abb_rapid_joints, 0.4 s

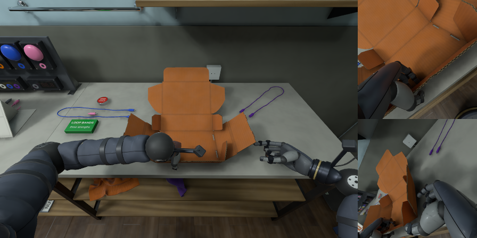R joints -1 23 16 112 84 -73 47, 471 -204 111, -2 99 -15, 94 -3 -35, 46, tips 15 5 124, 15 89 125, 6 44 75, -9 40 66, -21 39 60. L joints 51 36 -73 126 33 -94 82, 421 76 20, -17 -8 -98, -98 -4 17, 6, tips 17 -35 121, 17 -68 124, 6 -44 71, -10 -40 63, -21 -39 57. Torso joints 629. Base. Head 10 45. Camera 129 14 563, 69 12 -71, 18 -98 0
T_ROB_R: MoveAbsJ [-0.8,23.1,15.6,111.5,83.6,-73.3,46.7], vmax, fine, tool0;
T_ROB_R: g_MoveTo 46.2;
T_ROB_R: Set_thumb [15.3,5.0,124.2];
T_ROB_R: Set_index [15.2,88.7,125.3];
T_ROB_R: Set_middle [6.2,43.5,74.5];
T_ROB_R: Set_ring [-9.5,40.1,66.1];
T_ROB_R: Set_little [-20.7,39.2,59.5];
T_ROB_L: MoveAbsJ [50.9,36.1,-73.1,125.6,33.3,-93.8,82.3], vmax, fine, tool0;
T_ROB_L: g_MoveTo 6.4;
T_ROB_L: Set_thumb [17.0,-34.5,120.8];
T_ROB_L: Set_index [16.7,-68.3,124.2];
T_ROB_L: Set_middle [6.2,-43.6,70.9];
T_ROB_L: Set_ring [-9.6,-40.2,62.6];
T_ROB_L: Set_little [-20.9,-39.2,56.8];
Set_torso [628.9];
Set_base [0.0,0.0,0.0];
Set_head [10.2,45.2];

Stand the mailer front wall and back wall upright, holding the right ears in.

T_ROB_R: MoveAbsJ [11.6,26.6,13.2,99.7,93.0,-79.8,28.9], vmax, fine, tool0;
T_ROB_R: g_MoveTo 46.3;
T_ROB_R: Set_thumb [15.4,4.7,124.2];
T_ROB_R: Set_index [15.1,89.3,125.3];
T_ROB_R: Set_middle [6.1,43.6,74.0];
T_ROB_R: Set_ring [-9.5,40.0,66.0];
T_ROB_R: Set_little [-21.2,39.2,59.7];
T_ROB_L: MoveAbsJ [51.1,35.4,-72.2,122.7,37.0,-93.4,80.9], vmax, fine, tool0;
T_ROB_L: g_MoveTo 21.3;
T_ROB_L: Set_thumb [15.3,-19.4,123.7];
T_ROB_L: Set_index [15.4,-74.6,125.1];
T_ROB_L: Set_middle [6.2,-43.7,73.0];
T_ROB_L: Set_ring [-9.7,-40.8,64.3];
T_ROB_L: Set_little [-20.9,-39.2,57.8];
Set_base [-0.1,0.0,0.0];
